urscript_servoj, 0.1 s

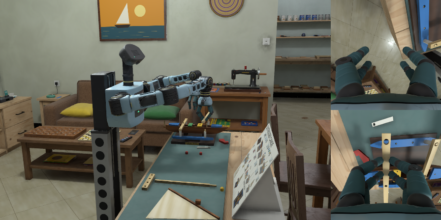R joints 100 -6 -88 56 98 -97 -114, 502 74 165, -1 -1 -100, -100 6 1, 9, tips 19 -12 130, 19 13 131, -19 13 131, -19 -12 131. L joints 88 85 -73 109 -85 104 -88, 402 414 159, 0 0 -100, -38 -93 0, 70, tips 19 43 132, 19 -44 132, -19 -42 131, -19 43 131. Torso joints 609. Base. Camera 702 -1929 687, -21 95 -23, 98 21 -2
servoj([1.7529, -0.1003, -1.5323, 0.9722, 1.7106, -1.6933, -1.9977]) # right
rq_move(234) # right
set_thumb([0.019, -0.012, 0.130]) # right
set_index([0.019, 0.013, 0.131]) # right
set_middle([-0.019, 0.013, 0.131]) # right
set_ring([-0.019, -0.012, 0.131]) # right
servoj([1.5296, 1.4922, -1.2661, 1.9087, -1.4880, 1.8166, -1.5317]) # left
rq_move(94) # left
set_thumb([0.019, 0.043, 0.132]) # left
set_index([0.019, -0.044, 0.132]) # left
set_middle([-0.019, -0.042, 0.131]) # left
set_ring([-0.019, 0.043, 0.131]) # left
set_torso([0.609])
set_base([0.000, 0.000, 0.0000])

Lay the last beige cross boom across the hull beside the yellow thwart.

servoj([1.7383, -0.1998, -1.5493, 0.8470, 1.6969, -1.6683, -2.0846]) # right
rq_move(255) # right
set_thumb([0.019, 0.001, 0.125]) # right
set_index([0.019, -0.008, 0.121]) # right
set_middle([-0.019, -0.008, 0.120]) # right
set_ring([-0.019, 0.008, 0.121]) # right
servoj([1.5306, 1.4912, -1.2650, 1.9096, -1.4865, 1.8182, -1.5295]) # left
rq_move(95) # left
set_thumb([0.019, 0.043, 0.131]) # left
set_index([0.019, -0.043, 0.132]) # left
set_middle([-0.019, -0.043, 0.131]) # left
set_base([0.000, 0.000, -0.0002])
